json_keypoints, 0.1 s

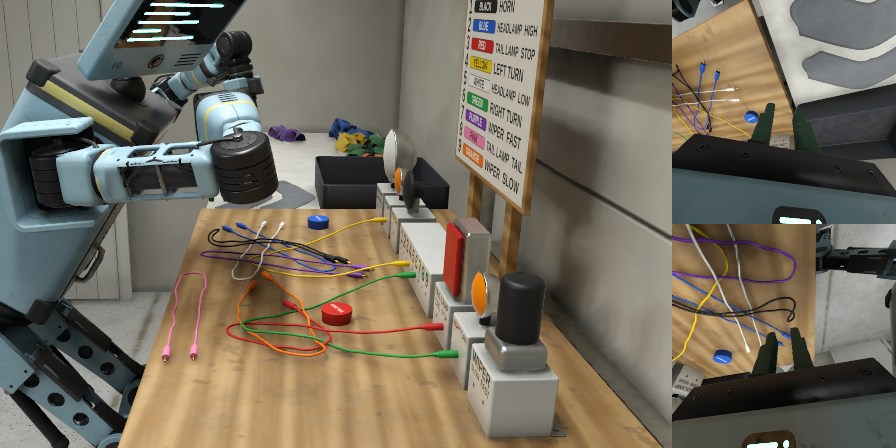R 314 14 125, -1 36 -93, -100 -3 0, 20. L 369 392 217, 22 -14 -97, 51 86 -1, 26. Base. Camera 454 -1464 519, 7 95 -30, 100 -7 3
{"right": {"points": [314.7, -28.8, 236.7, 333.3, 14.4, 124.6, 293.8, 13.2, 124.5]}, "left": {"points": [342.5, 408.1, 332.6, 380.7, 411.5, 216.5, 357.1, 371.6, 216.9]}, "base": [0.0, 0.0, 0.000]}

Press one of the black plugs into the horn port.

{"right": {"points": [315.8, -29.5, 239.2, 338.2, 13.5, 127.1, 292.7, 12.8, 127.0]}, "left": {"points": [342.2, 408.1, 332.8, 380.5, 411.6, 216.8, 356.9, 371.6, 217.1]}, "base": [-0.1, 0.0, 0.000]}
